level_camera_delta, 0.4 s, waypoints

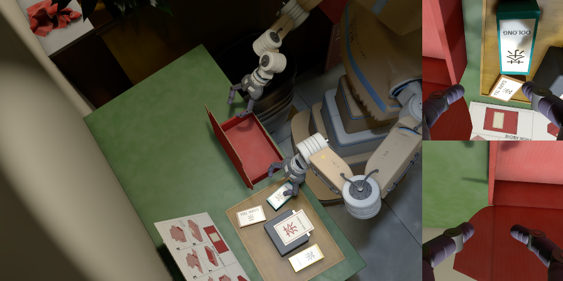R -132 1528 667, -60 72 -34, 51 2 -86, 39, tips 0 -28 146, 0 28 147. L 10 1561 392, -43 89 -15, 58 15 -80, 63, tips 0 40 146, 0 -39 147. Base. Camera 2549, -13 93 33, 99 14 0

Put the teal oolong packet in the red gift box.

R500500500500500500499t500501500i500500500 L518532483506491497502t500501500i500499500 B500500500
